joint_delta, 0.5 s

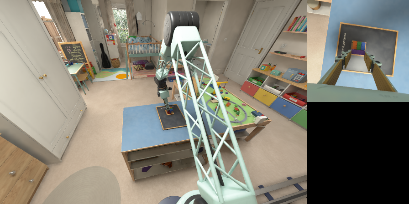R joints 2 50 96 -26 37 110, 856 -111 101, 0 -26 -97, -100 0 0, 55. Torso joints 154. Camera 64 194 816, 77 -15 -62, -19 -98 0

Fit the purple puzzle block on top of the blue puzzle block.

R499501503494496505490
